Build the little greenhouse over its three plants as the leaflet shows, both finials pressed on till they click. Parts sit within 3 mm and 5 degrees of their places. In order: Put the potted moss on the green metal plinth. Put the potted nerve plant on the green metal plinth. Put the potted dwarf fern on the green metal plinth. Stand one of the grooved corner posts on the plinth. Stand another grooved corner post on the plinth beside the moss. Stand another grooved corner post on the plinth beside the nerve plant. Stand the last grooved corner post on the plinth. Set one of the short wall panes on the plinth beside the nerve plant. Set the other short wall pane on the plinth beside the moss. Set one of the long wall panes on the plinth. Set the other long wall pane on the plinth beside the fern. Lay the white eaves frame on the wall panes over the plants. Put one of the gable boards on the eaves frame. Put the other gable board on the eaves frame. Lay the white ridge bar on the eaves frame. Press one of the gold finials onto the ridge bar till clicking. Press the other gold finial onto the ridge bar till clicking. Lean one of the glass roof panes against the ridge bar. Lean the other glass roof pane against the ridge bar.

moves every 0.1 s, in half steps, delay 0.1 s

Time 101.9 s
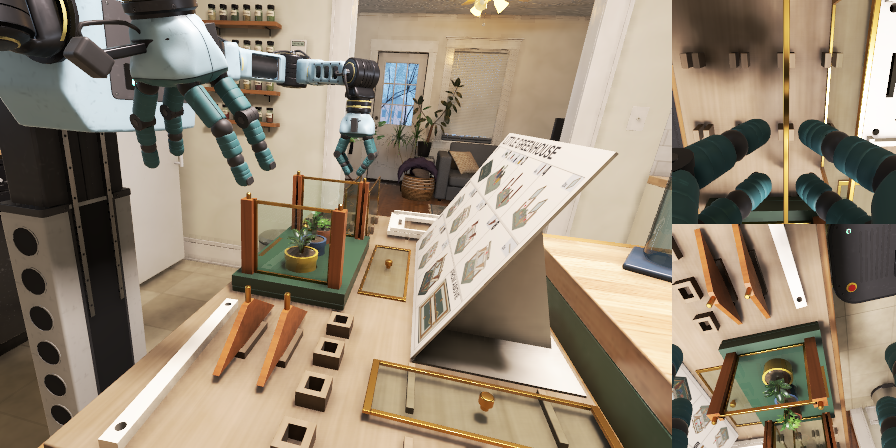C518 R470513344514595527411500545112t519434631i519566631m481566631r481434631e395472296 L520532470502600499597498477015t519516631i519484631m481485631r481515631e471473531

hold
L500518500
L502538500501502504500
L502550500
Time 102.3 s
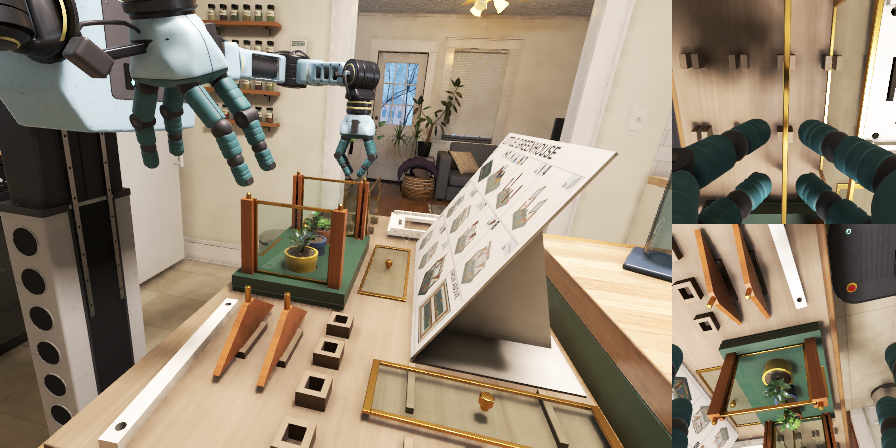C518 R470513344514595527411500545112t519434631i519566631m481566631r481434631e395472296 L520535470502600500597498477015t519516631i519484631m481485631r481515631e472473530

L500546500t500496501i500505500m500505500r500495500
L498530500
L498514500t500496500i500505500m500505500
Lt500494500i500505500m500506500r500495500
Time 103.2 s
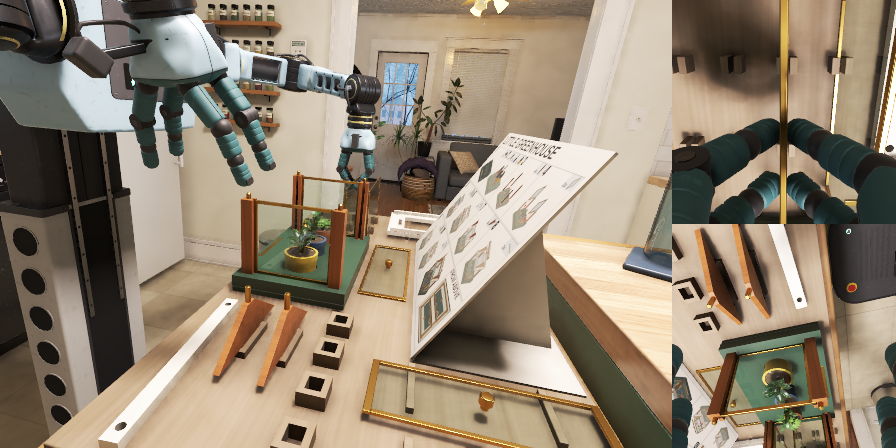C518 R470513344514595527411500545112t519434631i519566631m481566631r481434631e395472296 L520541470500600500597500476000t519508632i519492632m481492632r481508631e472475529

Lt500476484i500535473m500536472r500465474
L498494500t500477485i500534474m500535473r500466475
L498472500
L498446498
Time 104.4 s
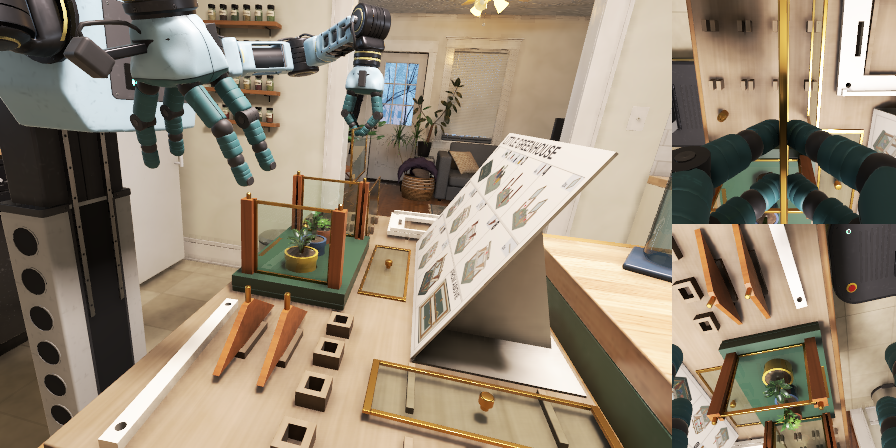C518 R470513344514595527411500545112t519434631i519566631m481566631r481434631e395472296 L520505457500600500597500477000t519506630i519493630m481494631r481507631e478464522

L485430352e554454378
L485452340e547456365
L484478334
L485498331498500500500
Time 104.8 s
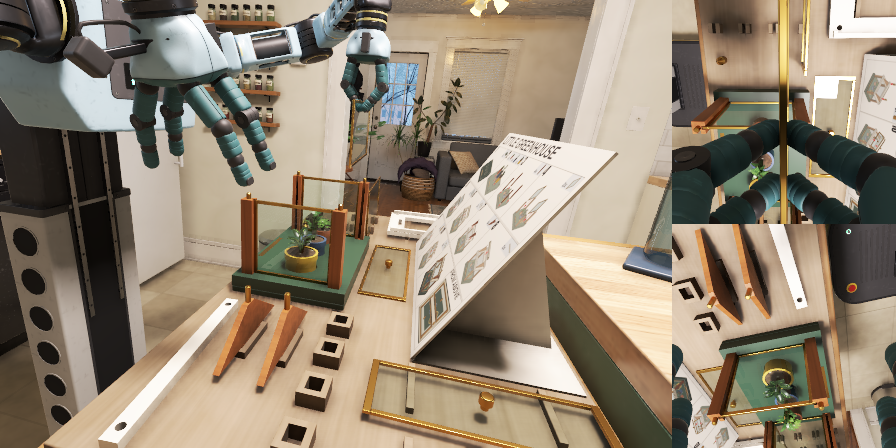C518 R470513344514595527411500545112t519434631i519566631m481566631r481434631e395471296 L518493430499600501597502477000t519506630i519493630m481494631r481507631e488455498

L486516335
L488530343498500500500
L489534371
L490534402
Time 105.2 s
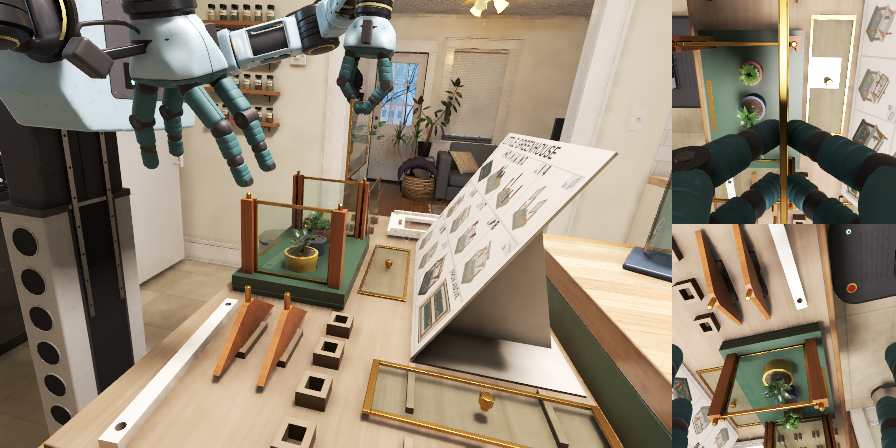C518 R470513344514595527411500545112t519434631i519566631m481566631r481434631e394471296 L516497404497600501597503477000t519506630i519493630m481494631r481507631e491455474

L494524444
Lt500478486r500466474
L499504496
hold
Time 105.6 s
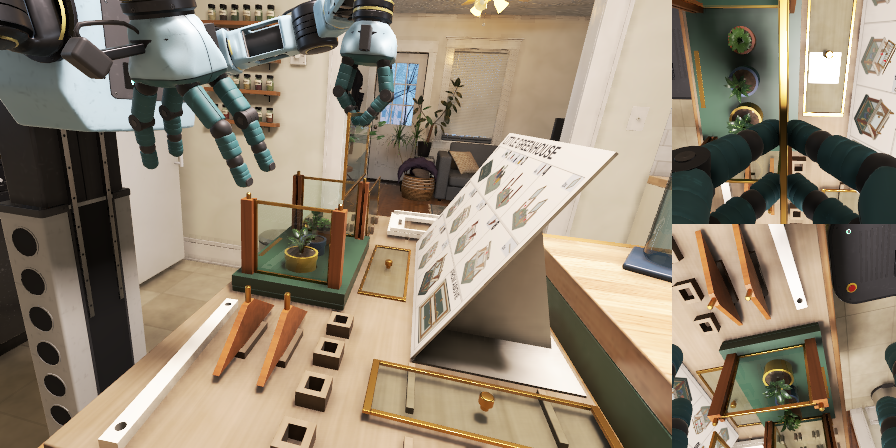C518 R470513344514595527411500545112t519434631i519566631m481566631r481434631e395471296 L515500396498600501597502477000t519507630i519493630m481493631r481507630e490456468

hold
hold
L496504503
L496508503
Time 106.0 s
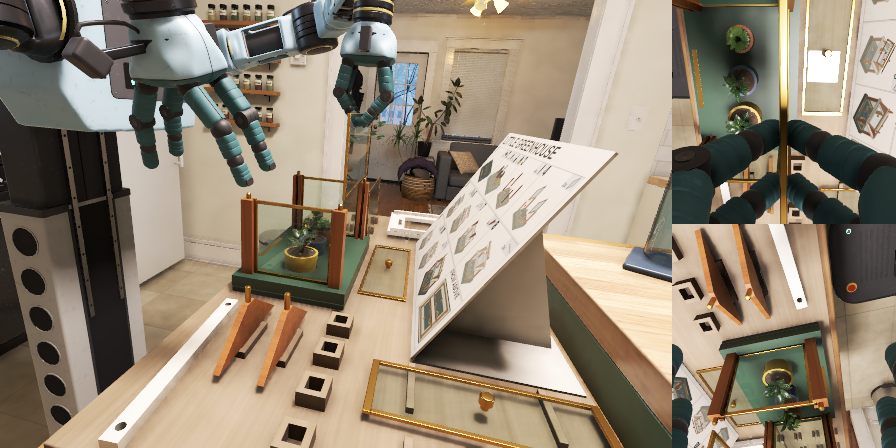C518 R470513344514595528411500545112t519434631i519566631m481566631r481434631e394471296 L515500396498600500597502477000t519507630i519493630m481493631r481507630e490456468

L497512505
L497510505
L497508505
L496502503
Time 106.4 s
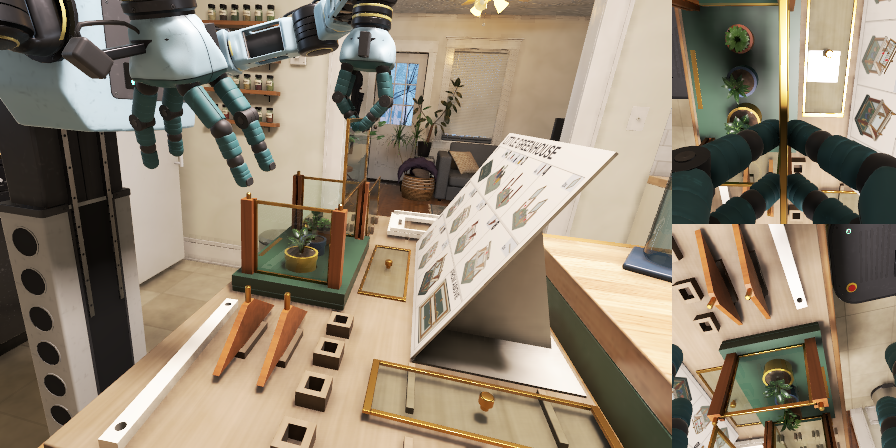C518 R470513344514595527411500545112t519434631i519566631m481566631r481434631e394471296 L515502396498600500597502477000t519507630i519493630m481493631r481507630e491457468

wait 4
Lt500478487
L497498505
hold
hold
L499496504
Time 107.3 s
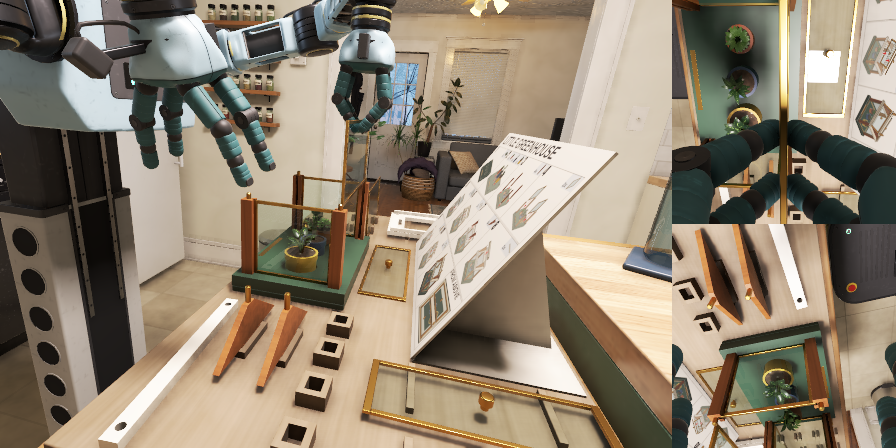C518 R470513344514595527411500545112t519434631i519566631m481566631r481434631e394471296 L515503397498600500597502477000t519507630i519493630m481493631r481507630e491457469

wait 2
L498498502
L496502503
L496506503
L496510503
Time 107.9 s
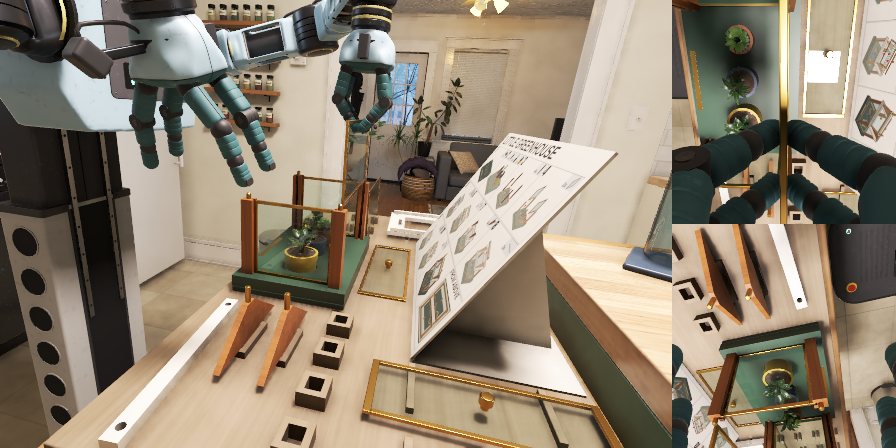C518 R470513344514595527411500545112t519434631i519566631m481566631r481434631e394471296 L515503397498600500597502477000t519507630i519493630m481493631r481507630e491457468

L499512504
L499512504
L498508502
L496504503
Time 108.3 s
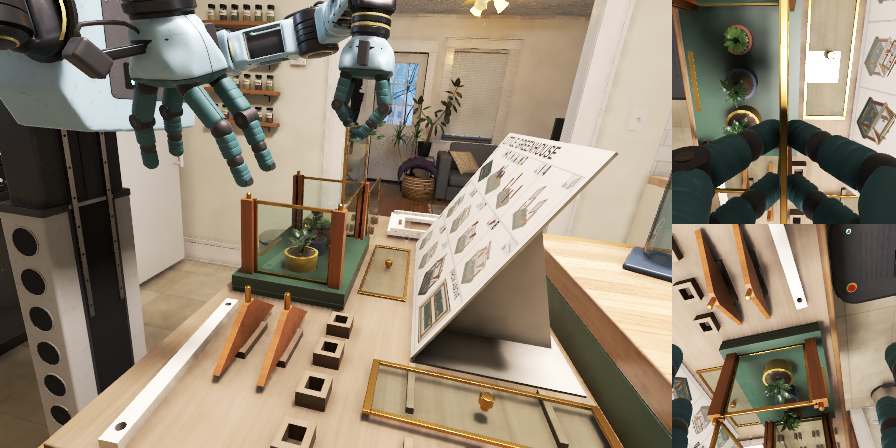C518 R470513344514595527411500545112t519434631i519566631m481566631r481434631e394471296 L515505397498600500597502477000t519507630i519493630m481493631r481507630e491458469

hold
hold
hold
L498520502
L498546502t500479488i500534474
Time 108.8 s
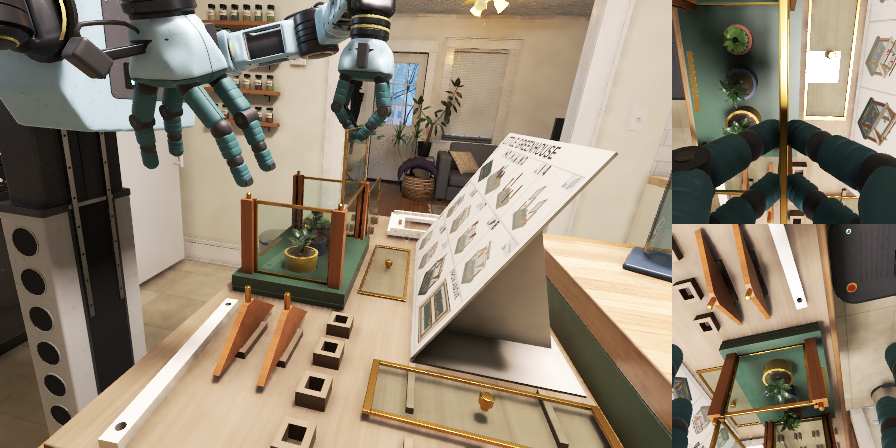C518 R470513344514595527411500545112t519434631i519566631m481566631r481434631e394471296 L515506397498600500597502477000t519507630i519493630m481493631r481507630e491458469

L499578504
L501596504
L501606504500500502500
L498604502
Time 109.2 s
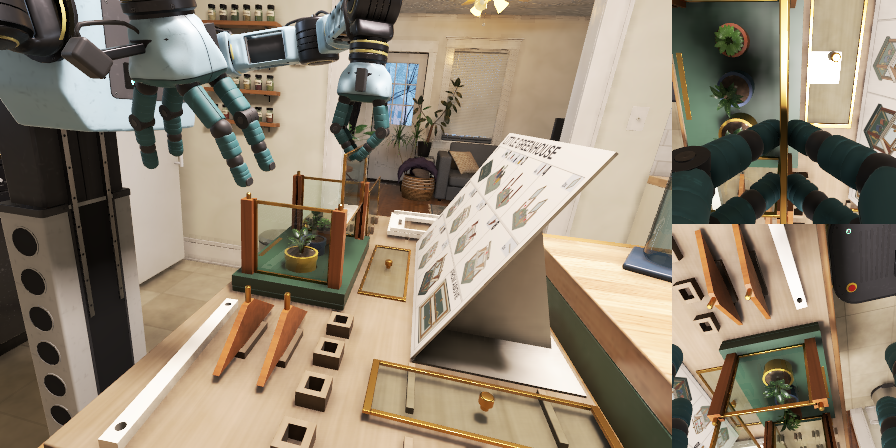C518 R470513344514595527411500545112t519434631i519566631m481566631r481434631e394471296 L515518397498600501597502477000t519507630i519493630m481493631r481507630e492465470

L498588502
L496566503t500484491i500527482m500528481r500473482
L496538503t500494497i500510495m500510495r500490495
L496518503t500501500i500499500m500499500r500501500
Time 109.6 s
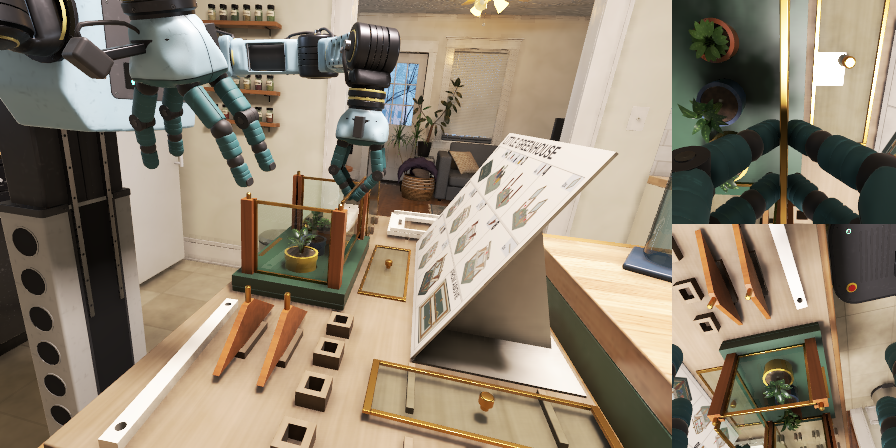C518 R470513344514595527411500545112t519434631i519566631m481566631r481434631e394471296 L515532397497600501597503477000t519507630i519493630m481493631r481507630e493471469

Lt500503500i500497500m500497500r500503500
Lt500505500i500495500m500495500r500505500
Lt500506500i500494500m500494500r500506500
Lm500495500
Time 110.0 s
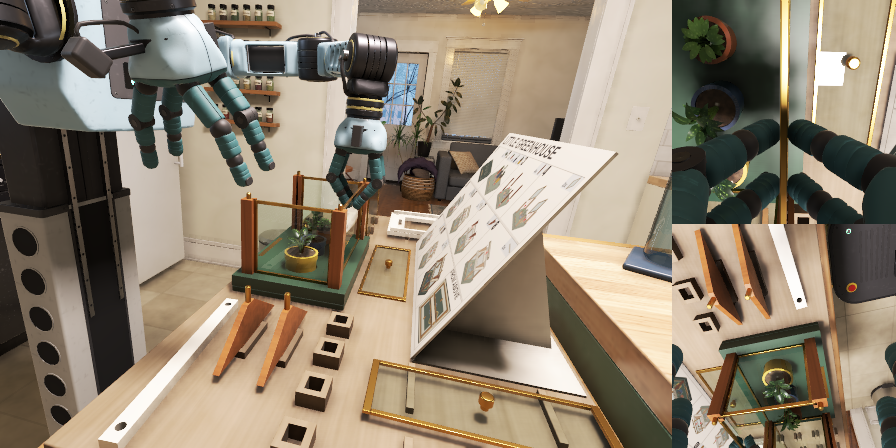C518 R470513344514595527411500545112t519434631i519566631m481566631r481434631e394471296 L515534397497600501597503477006t519511630i519489631m481489631r481511631e493471469

Li500497500r500502500
L499494504i500499500m500499500
L499474504
L502456508i500499500m500499500r500501500
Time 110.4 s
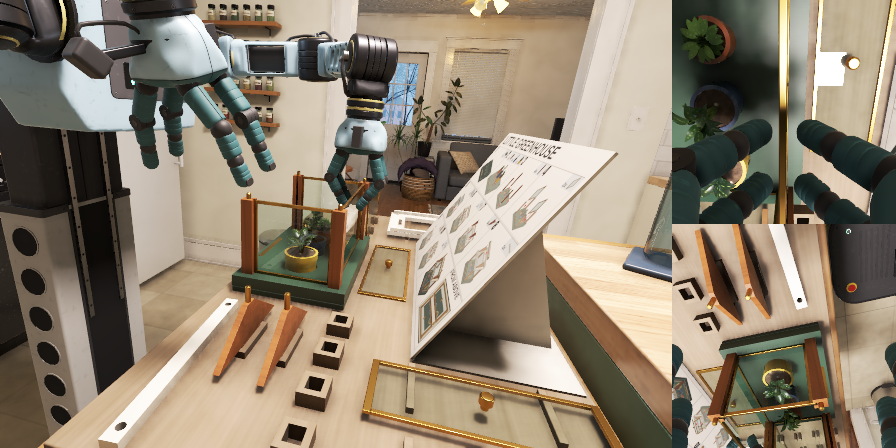C518 R470513344514595527411500545112t519434631i519566631m481566631r481434631e394471296 L515533397497600501597503477013t519515631i519485631m481485631r481514631e493471469

L505448525
L511454553
L519460590498500498500
L525464621
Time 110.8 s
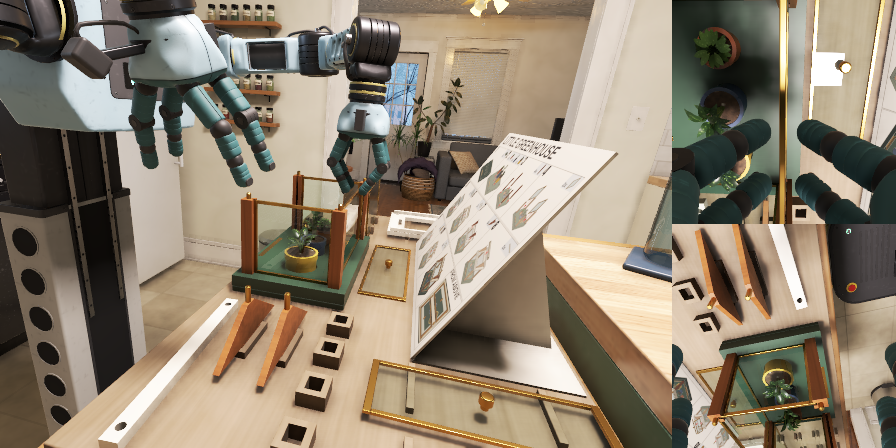C518 R470513344514595528411500545112t519434631i519566631m481566631r481434631e394471296 L516527400497600501597503477014t519515631i519485631m481485631r481515631e493468472

L530468643500500498500
L530476653500500498500
L530498655501500496500e472496622
L530520653501500496500
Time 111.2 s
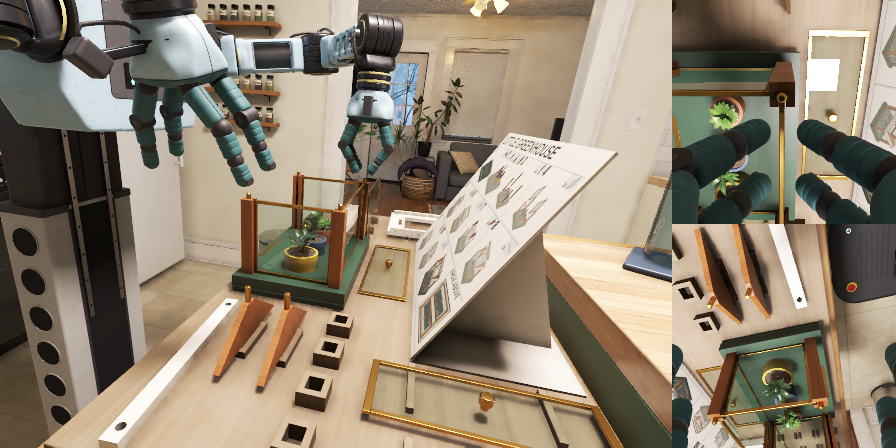C518 R470513344514595528411500545112t519434631i519566631m481566631r481434631e394471296 L521521420499600499597501477014t519515631i519484631m481485631r481515631e492466491

L532536651501500496500
L532542651
L533542648500500498500
L529538641
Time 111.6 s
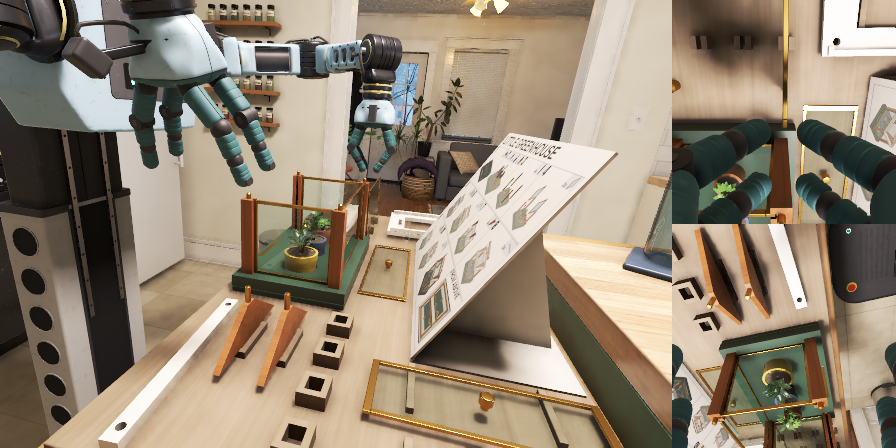C518 R470513344514595528411500545112t519434631i519566631m481566631r481434631e394471296 L527526444502600499597498477014t519515631i519484631m481485631r481515631e486468510

L525532617502500498500
L518524588
L509514553
L503506526
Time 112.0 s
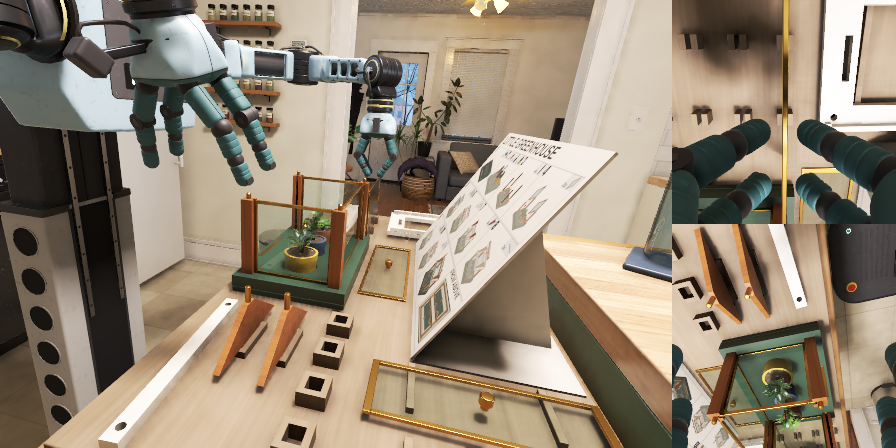C518 R470513345514595527411500545112t519434631i519566631m481566631r481434631e394471296 L532532465502600499597497476014t519515631i519484631m481485631r481515631e478471523

L500502508
hold
hold
hold
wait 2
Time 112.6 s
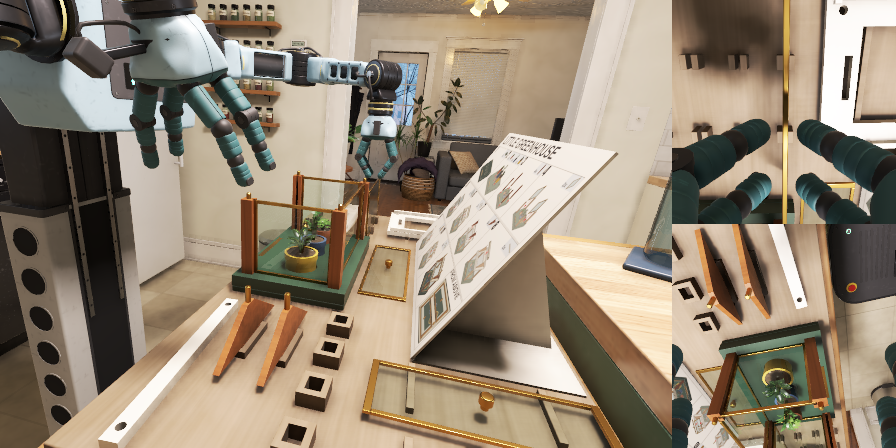C518 R470513344514595527411500545112t519434631i519566631m481566631r481434631e394471296 L532532467503600499597497477014t519515631i519484631m481485631r481515631e478471523

L498498498
hold
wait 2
L500518500500500502500
L502536500499498506500
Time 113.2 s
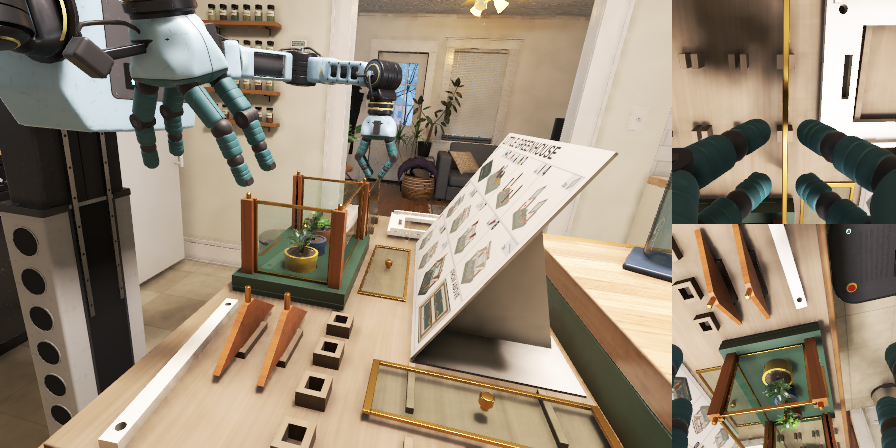C518 R470513344514595527411500545112t519434631i519566631m481566631r481434631e394471296 L532532467503600499597497477014t519515631i519484631m481485631r481515631e478471523

L502548500
L502546500t500496501i500505500m500505500r500495500
L500530500500500500500
Lt500496500m500505500
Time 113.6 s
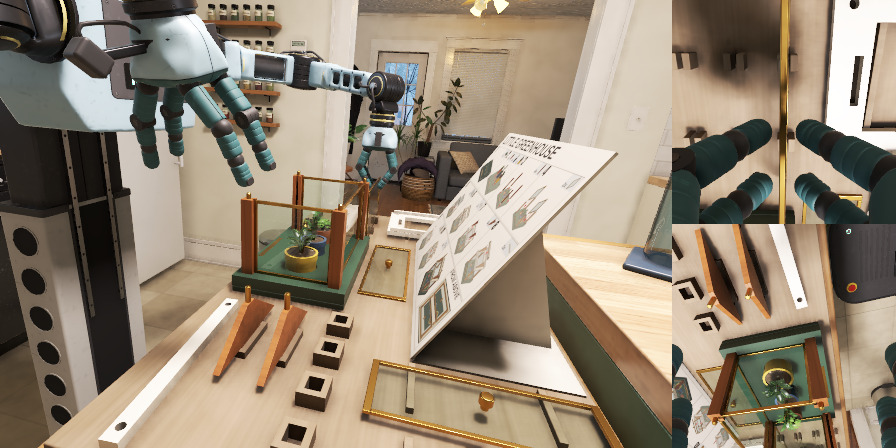C518 R470513344514595527411500545112t519434631i519566631m481566631r481434631e394471296 L533539467499600499597500477011t519513631i519486631m481486631r481513631e480473521

L498504500t500494500i500505500m500506500r500495500
Lt500494500i500505500m500506500r500495500
Lt500495500i500505500m500506500
Lt500498499i500502500m500503499r500499500
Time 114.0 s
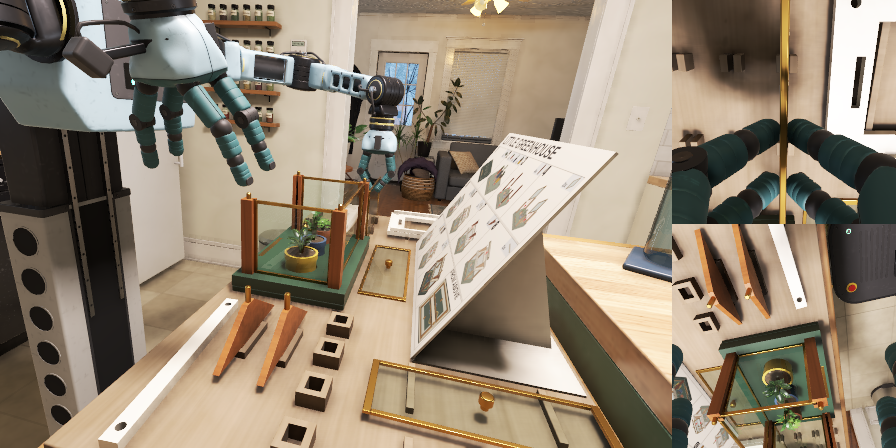C518 R470513344514595527411500545112t519434631i519566631m481566631r481434631e394471296 L533541467500600499597500477001t519508632i519491632m481491632r481509632e480474521

Lt500489494i500515492m500517491r500485492
Lt500480488i500528482m500530480r500472482
Lt500475484i500535474m500536472r500465474
L496494501e502492498
L496474501m500535473
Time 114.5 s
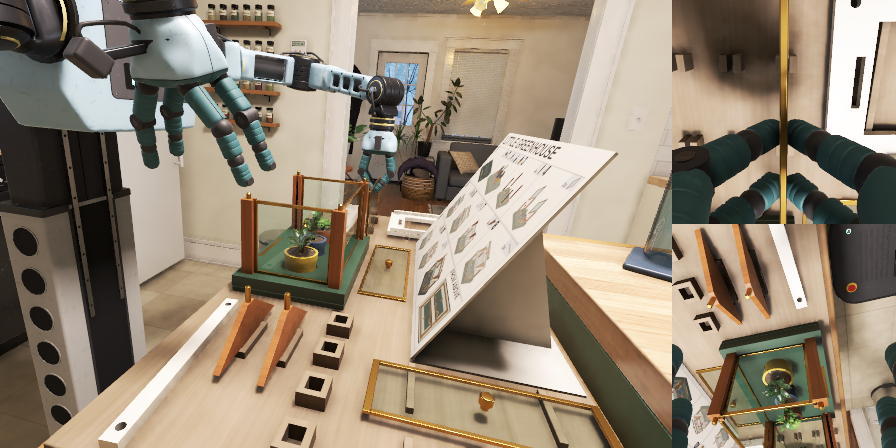C518 R470513344514595527411500545112t519434631i519566631m481566631r481434631e394471296 L533541467500600499597500477000t519506631i519493631m481493631r481507630e480474521

L496450501
L494424499
L489402494
L474384481
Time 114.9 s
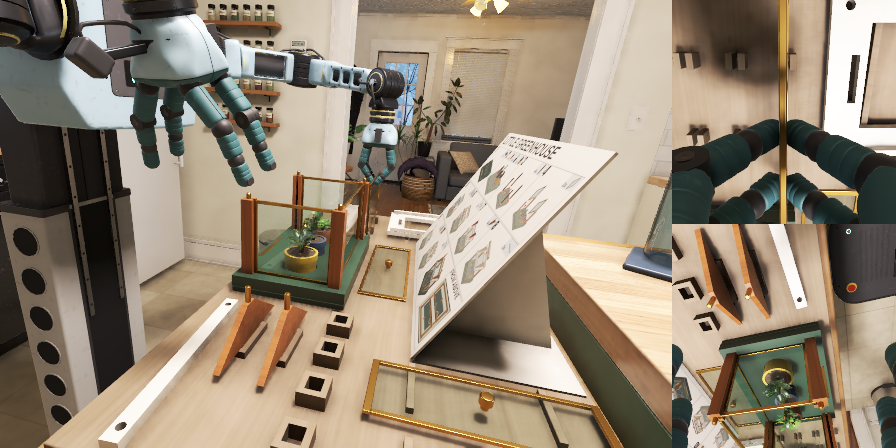C518 R470513344514595527411500545112t519434631i519566631m481566631r481434631e394471296 L533533467500600499597499477000t519506630i519493631m481493631r481507630e479470522

L456370466500500502500
L443364451
L434366438e509450476
L427378423501500504500e515448464
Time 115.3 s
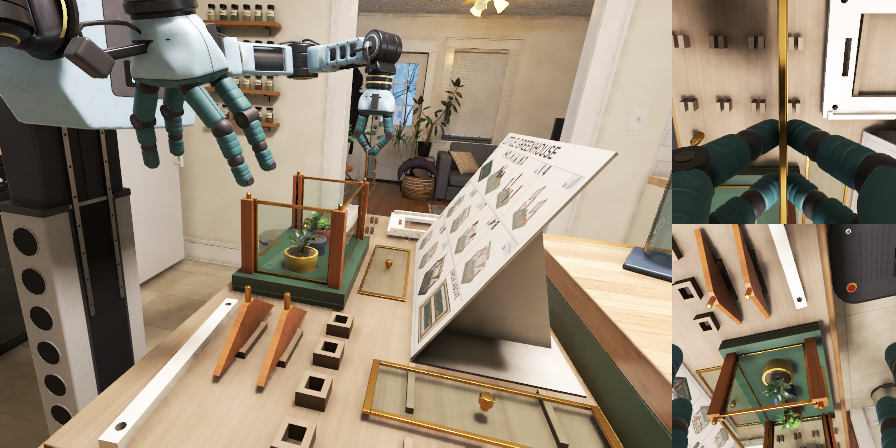C518 R470513344514595527411500545112t519434631i519566631m481566631r481434631e394471296 L526513461500600499597499477000t519506630i519493631m481493631r481507630e479464521

L422394410e520446451
L415416395
L410436384
L405460377
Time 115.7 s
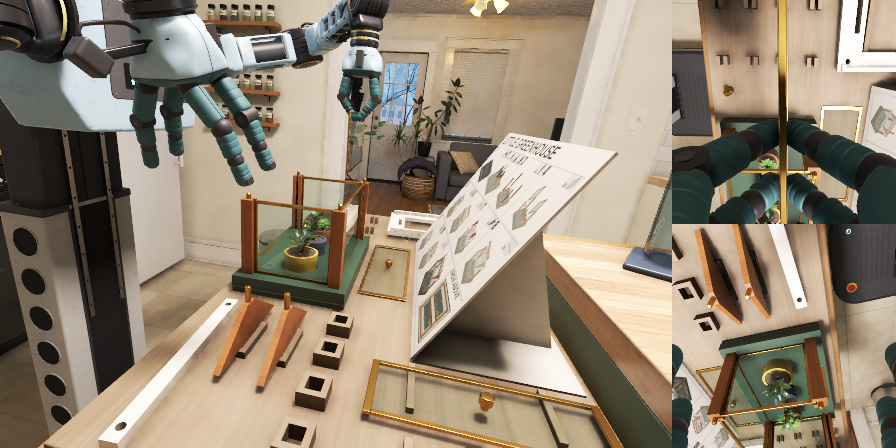C518 R470513344514595527411500545112t519434631i519566631m481566631r481434631e395472296 L514497447499600500597500477000t519506630i519493631m481493631r481507630e482456513

L400478372500502502500
L400496372
L398510372
L400522376499500504500e523482393
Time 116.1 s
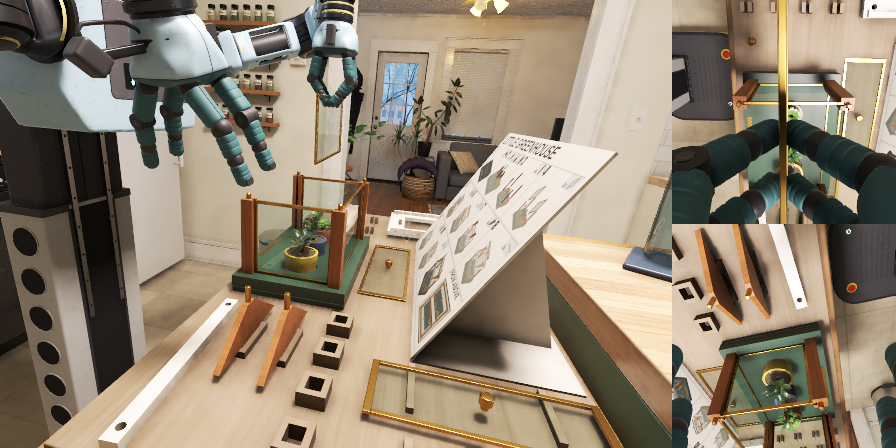C518 R470513344514595527411500545112t519434631i519566631m481566631r481434631e395471296 L499493427499600501597501477000t519506630i519493631m481493631r481507630e487451499

L404530383e517486394
L421532404e510490410
L438530429
L463520459
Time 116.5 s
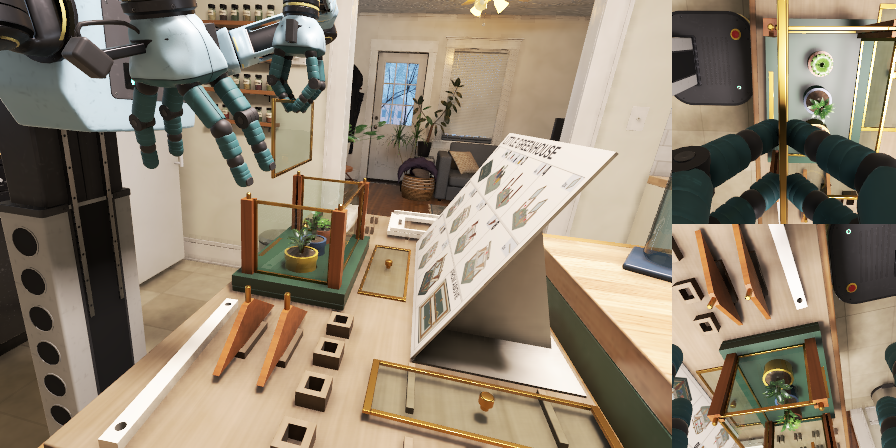C518 R470513344514595527411500545112t519434631i519566631m481566631r481434631e395471296 L485498408498600501597502477000t519506630i519493631m481493631r481507630e489449483

hold
hold
L496500501
hold
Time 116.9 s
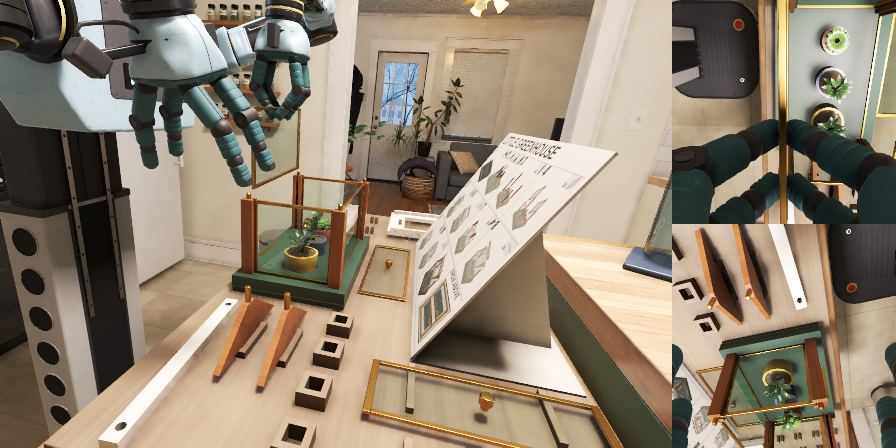C518 R470513344514595527411500545112t519434631i519566631m481566631r481434631e395471296 L482500405497600500597503477000t519506630i519493631m481493631r481507630e489449481

hold
hold
hold
L499498504
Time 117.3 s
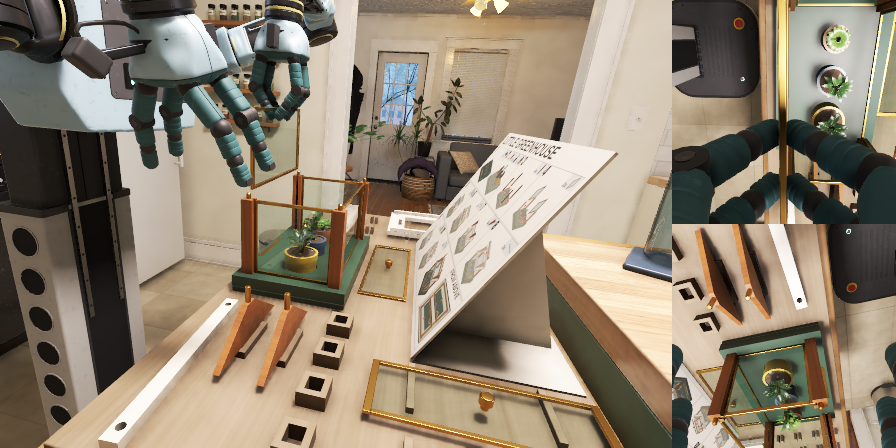C518 R470513344514595528411500545112t519434631i519566631m481566631r481434631e394471296 L481500404497600500597503477000t519506630i519493631m481493631r481507630e489449481

hold
hold
Lt500477486i500534474
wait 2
L498502502
L496506503500502500500
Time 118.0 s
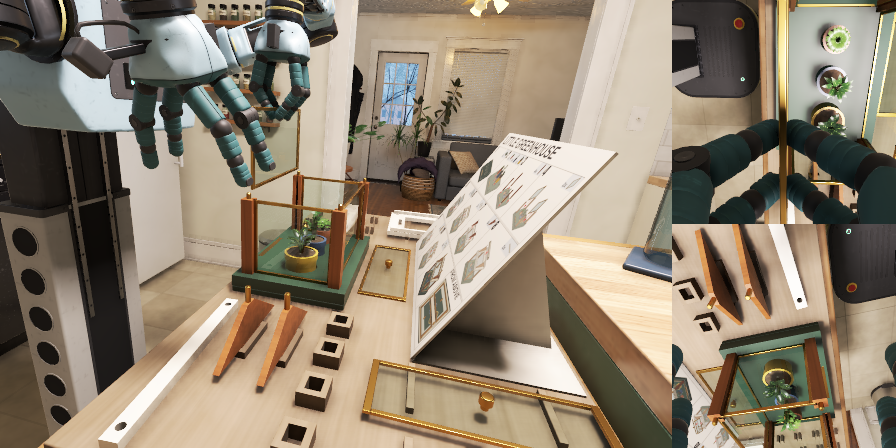C518 R470513344514595527411500545112t519434631i519566631m481566631r481434631e394471296 L481500405497600500597503477000t519506630i519493631m481493631r481507630e489449481

L496510503
L496512503
L498508502500502498500
hold
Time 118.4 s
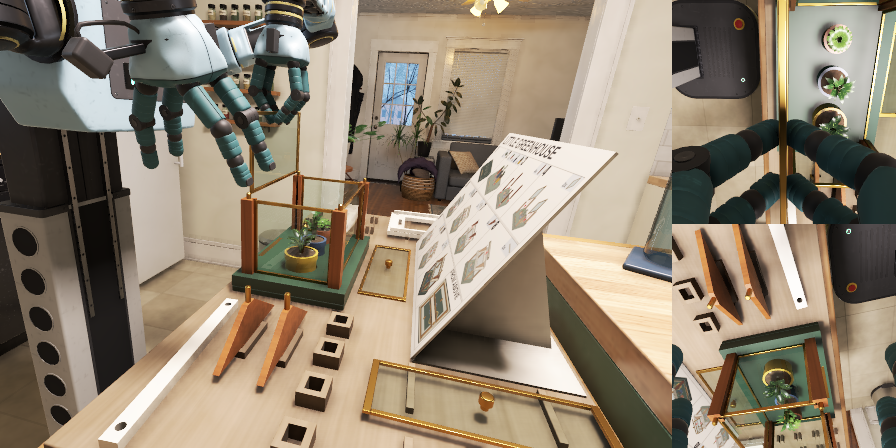C518 R470513344514595527411500545112t519434631i519566631m481566631r481434631e395471296 L481502405497600500597503476000t519506630i519493631m481493631r481507630e489450481

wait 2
L496498503
L496500503
L496502503
L496504503
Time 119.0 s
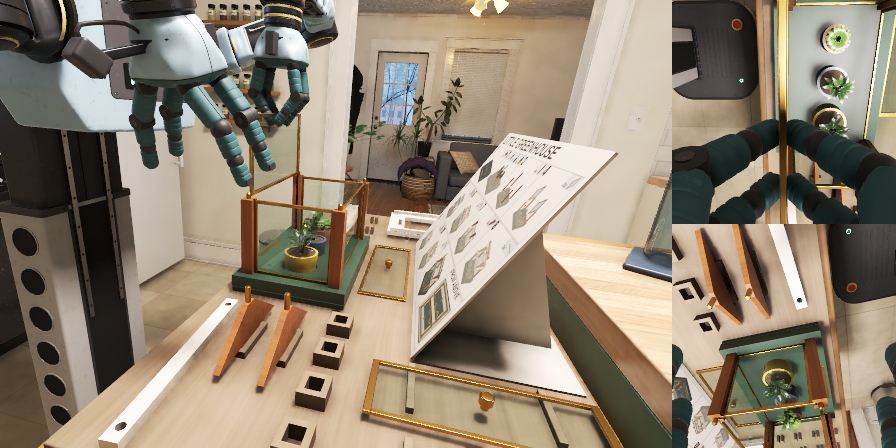C518 R470513344514595527411500545112t519434631i519566631m481566631r481434631e395471296 L481503405498600500597502476000t519506630i519493631m481493631r481507630e489450481

L496506503
L498508502
L498510502
L498510502
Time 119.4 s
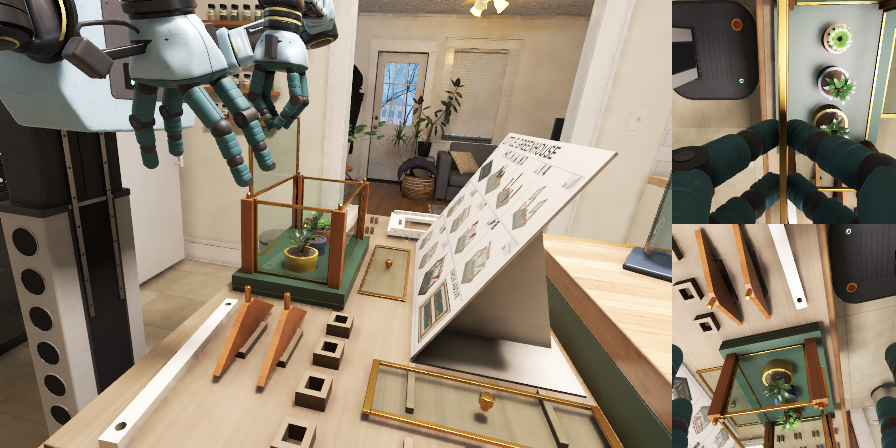C518 R470513344514595527411500545112t519434631i519566631m481566631r481434631e395471296 L481504405498600500597502476000t519506630i519493631m481493631r481507630e490451481

L498508502
hold
hold
hold
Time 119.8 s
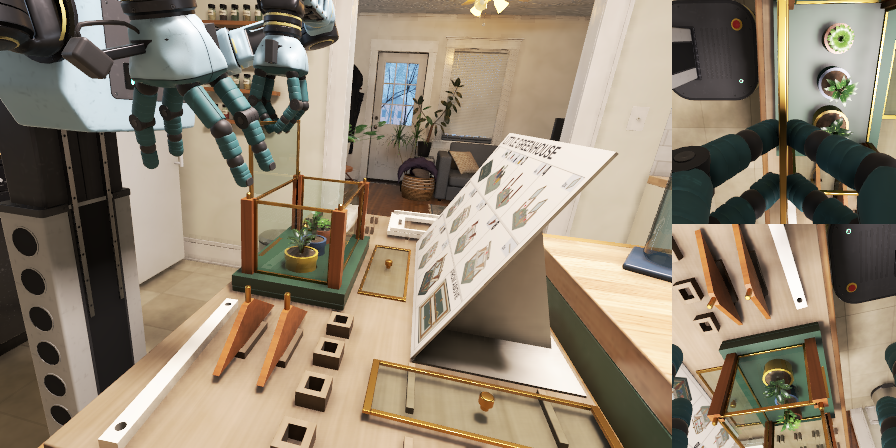C518 R470513344514595527411500545112t519434631i519566631m481566631r481434631e395471296 L481505404498600500597502475000t519506630i519493631m481493631r481507630e490451481

hold
R504512501496498501500t500505500i500494500m500495500r500505500 L497520505
R511526502492496502500t500511500i500489500m500489500r500511500 L499546504
R515536503491492504500t500512500i500488500m500489500r500511500e531492502 L499578504
R517540503489492504500t500511500i500488500m500489500r500511500e535490501 L499598504498500500500
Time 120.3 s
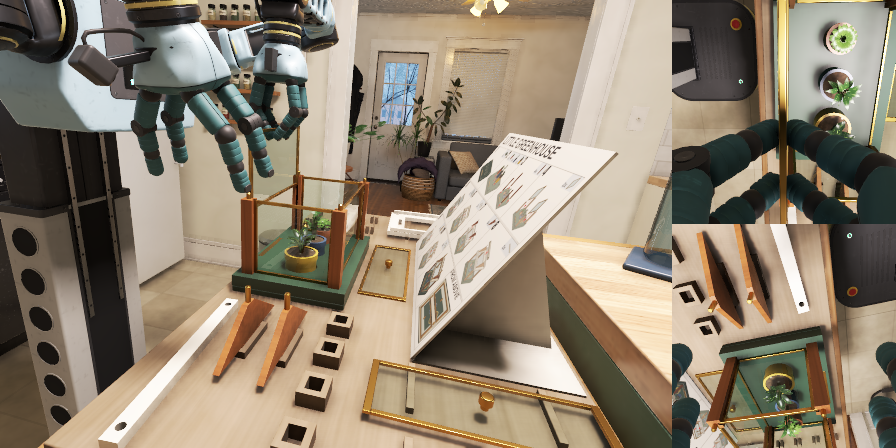C518 R471515344513596526410500544100t519442631i519559631m481559632r481441632e396471296 L481510405498600500597502476000t519506630i519493631m481493631r481507630e490453481

R518540500489490504500t500510500i500489500m500489500r500510500 L499606504t500478487i500535473
R516540501487490505500t500509500i500491500m500489500r500510500 L497604505
R517540503487490505500t500511500i500489500m500490500r500510500 L497586505
R517540503486492503500t500511500i500488500m500490500r500510500 L496566503t500483491i500528482m500528482r500473483
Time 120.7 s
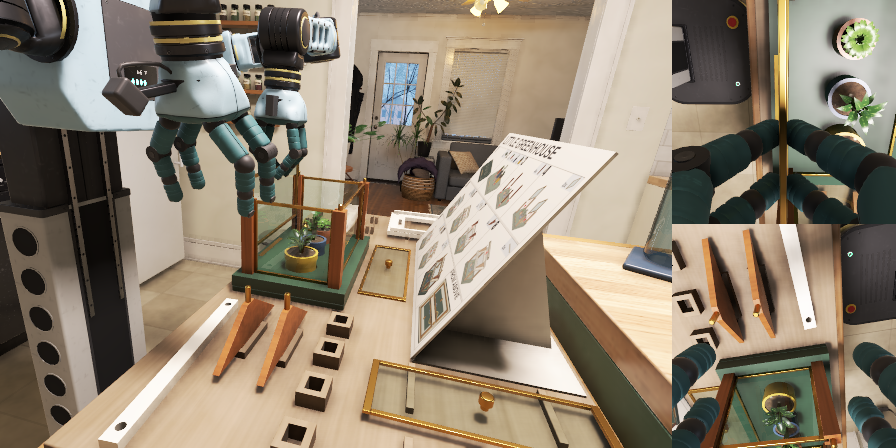C518 R474522344508598520408500539076t519454631i519546631m481547632r481452632e401470296 L481527405497600500597502476000t519506630i519493631m481493631r481507630e492460480

R517542503488492502500t500511500i500488500m500490500r500510500 L498538502t500494497i500510495m500510495r500490495
R516542501488492502500t500512500i500488500m500489500r500510500 Lt500501500i500499500m500499500r500501500
R515542501488490502500t500511500i500488500m500489500r500511500 L498504502t500503500i500497500m500497500r500503500
R515542501488490502500t500509500i500488500m500488500r500511500 L498498502t500505500i500495500m500495500r500505500
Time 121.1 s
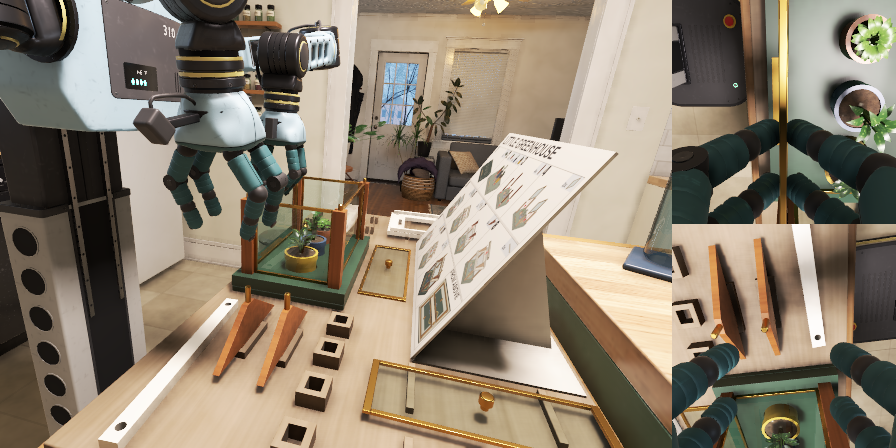C518 R477529343505599514406500535048t519469631i519533631m481535632r481464632e408470297 L481533405498600499597502475001t519508631i519491631m481491631r481508631e493463480

R515542501486490503500t500512500i500488500m500487500r500512500 L498478502t500506500i500494500m500494500r500506500
R515542501486492503500t500506499i500494499m500487499r500513499 L503456505i500496500m500495500
R513542501486492503500t500506499i500494499m500493499r500507499 L519446525
R511542502488492502500t500503500i500496500m500495500r500507500 L538450547t500503500i500498500m500497500r500503500
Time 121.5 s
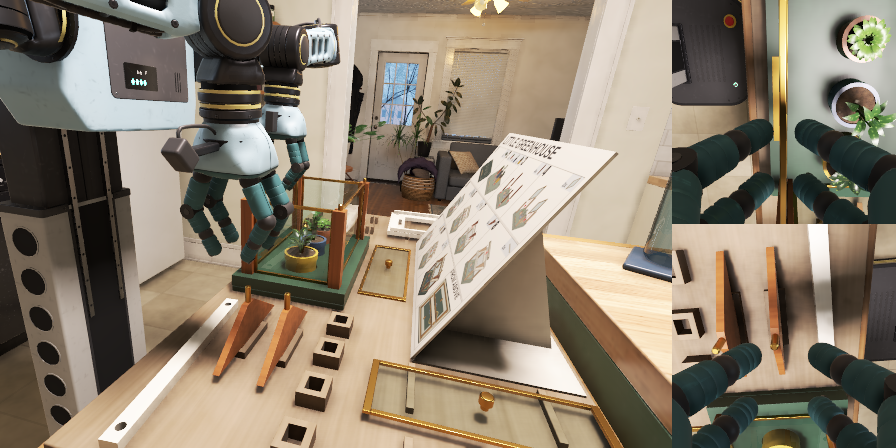C518 R480537343502600507404500529024t519480631i519521631m481520631r481478631e415471298 L482528405498600499597502476012t519514631i519486631m481485631r481514631e493461481

R509542504488490502500t500503500i500496499m500496499r500504499 L565458576t500502500i500498500
R507540505488492502500t500508498i500488496m500487496r500513496e531500510 L584464599t500504500i500495500m500496500r500504500
R503528504t500500501i500499500m500499500r500501500 L598474614500498500500
Rt500498501r500499501 L603486620t500506500i500494500m500494500r500506500
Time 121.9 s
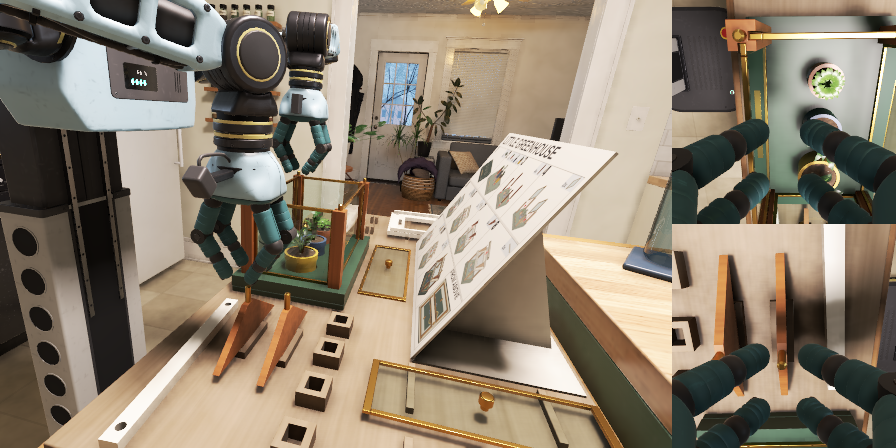C518 R482543343500600501403500525011t519486630i519514629m481513630r481486630e419472299 L492523416497600499597502476018t519517631i519483631m481483631r481517631e491460491

L605508619502498498500t500504500
L604528615502498498500t500505500i500494500m500494500r500506500e473518575
R498500500500498500500 L603552609504496497500t500504500
Rm500501500 L603570603t500506500i500494500m500495500r500506500
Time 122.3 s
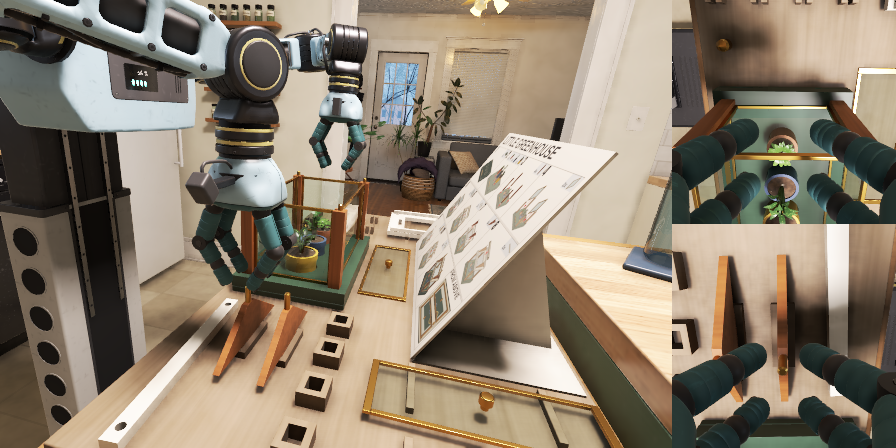C518 R482544343501600500403501524018t519482631i519517631m481517631r481483631e420472300 L511525437498600498597502477031t519524631i519476631m481476631r481524631e486463509

L602584597m500496500
L603588593501498496500t500505500i500495500m500494500r500506500
R498498502 L603588591501498496500t500504500i500496500
L605584592t500505500i500494500m500494500r500505500
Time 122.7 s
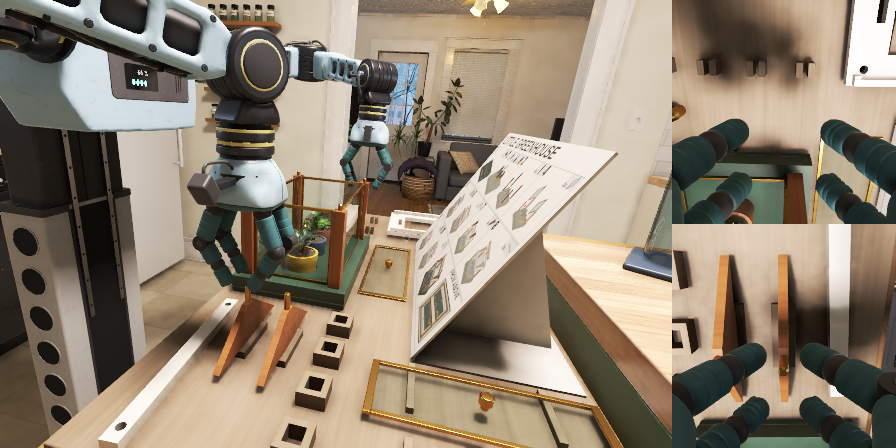C518 R482545343500600500403500523018t519482631i519517631m481517631r481483631e421472300 L526537450498600499598502478041t519529631i519471631m481471631r481529631e485468513

L605578590r500504500
L602570587i500497500
L585558574501498496500
L565544556
